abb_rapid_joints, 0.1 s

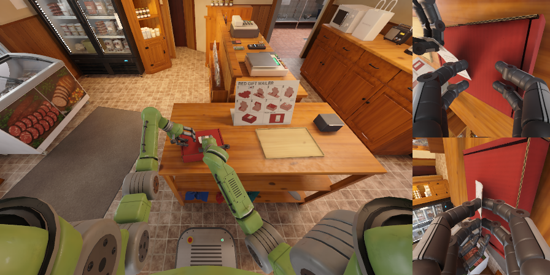R joints -30 -27 54 89 6 -81 -137, 547 -2 1000, 75 13 -64, -63 -11 -76, 0, tips 18 -4 146, 18 7 146, -18 5 146, -18 -6 146. L joints 6 8 54 42 83 -126 -36, 585 94 971, 6 -61 -79, -10 78 -61, 40, tips 18 28 147, 18 -28 147, -18 -28 147, -18 28 147. Torso joints 762. Base. Head 0 52. Camera 107 0 1602, 62 0 -79, 0 -100 0
T_ROB_R: MoveAbsJ [-30.5,-27.4,54.1,88.7,6.0,-80.8,-136.9], vmax, fine, tool0;
T_ROB_R: g_MoveTo 0.0;
T_ROB_R: Set_thumb [18.4,-4.4,146.2];
T_ROB_R: Set_index [18.4,6.9,145.6];
T_ROB_R: Set_middle [-18.4,5.0,146.2];
T_ROB_R: Set_ring [-18.4,-6.2,146.0];
T_ROB_L: MoveAbsJ [5.8,7.6,54.4,41.5,83.2,-125.9,-36.1], vmax, fine, tool0;
T_ROB_L: g_MoveTo 40.0;
T_ROB_L: Set_thumb [18.3,28.2,146.7];
T_ROB_L: Set_index [18.4,-27.8,147.0];
T_ROB_L: Set_middle [-18.4,-28.2,146.6];
T_ROB_L: Set_ring [-18.4,27.6,146.6];
Set_torso [761.5];
Set_base [0.0,0.0,0.0];
Set_head [0.0,51.7];

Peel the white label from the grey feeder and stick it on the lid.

T_ROB_R: MoveAbsJ [-30.4,-27.0,53.5,89.0,6.1,-81.0,-136.9], vmax, fine, tool0;
T_ROB_R: Set_thumb [18.4,6.5,140.9];
T_ROB_R: Set_index [18.4,-7.9,138.6];
T_ROB_R: Set_middle [-18.4,-11.4,138.0];
T_ROB_R: Set_ring [-18.4,9.1,138.0];
T_ROB_L: MoveAbsJ [5.8,7.7,53.9,41.3,83.1,-125.5,-36.4], vmax, fine, tool0;
T_ROB_L: g_MoveTo 42.5;
T_ROB_L: Set_thumb [18.3,30.7,147.4];
T_ROB_L: Set_index [18.4,-27.9,146.9];
T_ROB_L: Set_middle [-18.4,-28.3,146.9];
T_ROB_L: Set_ring [-18.4,36.8,148.3];
